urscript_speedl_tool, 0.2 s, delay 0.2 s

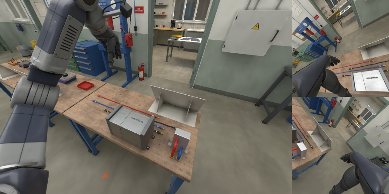R 490 246 191, 0 100 0, 8 0 100, 96, tips 15 -12 123, 21 106 124, 4 106 125, -13 107 122, -28 104 102. L -131 171 460, 0 100 0, -8 0 -100, 96, tips 15 12 123, 21 -106 124, 4 -106 125, -13 -107 122, -28 -104 102. Base. Head 5 39. Camera 1611, 0 63 78, 100 0 0

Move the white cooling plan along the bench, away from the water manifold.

speedl(in_tool([0.000, -0.002, 0.000, 0.00, 0.00, 0.00]), a=5) # right
rq_move(0) # right
set_thumb([0.000, 0.000, 0.000]) # right
set_index([0.000, 0.000, 0.000]) # right
set_middle([0.000, 0.000, 0.000]) # right
set_ring([0.000, 0.000, 0.000]) # right
set_little([0.000, 0.000, 0.000]) # right
speedl(in_tool([0.000, 0.000, 0.000, 0.00, 0.00, 0.00]), a=5) # left
rq_move(0) # left
set_thumb([0.000, 0.000, 0.000]) # left
set_index([0.000, 0.000, 0.000]) # left
set_middle([0.000, 0.000, 0.000]) # left
set_ring([0.000, 0.000, 0.000]) # left
set_little([0.000, 0.000, 0.000]) # left
set_base([0.012, -0.294, 0.26])
set_head([0.00, 0.00])
